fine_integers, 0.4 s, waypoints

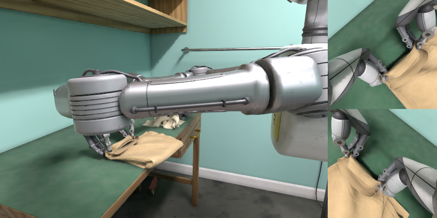R 672 -28 832, -43 7 -90, 88 24 -40, 1, tips 16 36 133, 26 52 135, 7 53 136, -11 52 132. L 676 113 833, -43 -6 -90, -87 28 40, 1, tips 16 -38 134, 26 -55 136, 9 -56 137, -11 -51 131. Base. Camera 178 702 1171, 40 -88 -25, -91 -41 -1
67216,-2771,83202,-16964,-21421,2981,51,1624,3602,13330,2564,5221,13510,694,5324,13647,-1113,5163,13170,67612,11289,83268,16571,-21700,-3022,143,1644,-3782,13430,2562,-5452,13586,860,-5637,13673,-1126,-5144,13096,0,0,0

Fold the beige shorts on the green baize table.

67210,-2767,83202,-16961,-21428,2966,1647,1223,2404,13387,2672,7927,13762,697,8291,13746,-1163,8868,13428,67625,11355,83191,16567,-21724,-3023,1450,1296,-2548,13386,2623,-7878,13745,782,-8354,13680,-1177,-8552,13417,2,21,1
